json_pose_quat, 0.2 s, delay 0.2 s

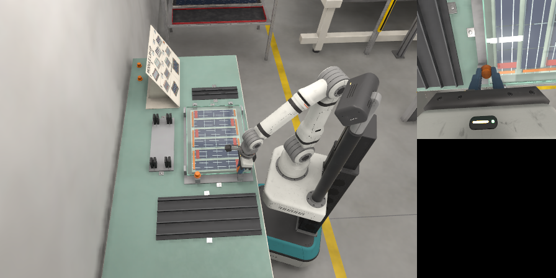R 300 174 74, 14 6 -99, 36 -93 0, 21. Base. Camera 203 972 1322, 18 -58 -79, -95 -30 0
{"arm": {"position": [0.300, 0.174, 0.074], "rotation": [0.015, -0.980, -0.182, -0.077], "gripper": 0.021}, "base": [0.000, 0.000, 0.000]}

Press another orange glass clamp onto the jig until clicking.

{"arm": {"position": [0.298, 0.176, 0.073], "rotation": [0.014, -0.981, -0.177, -0.075], "gripper": 0.000}}
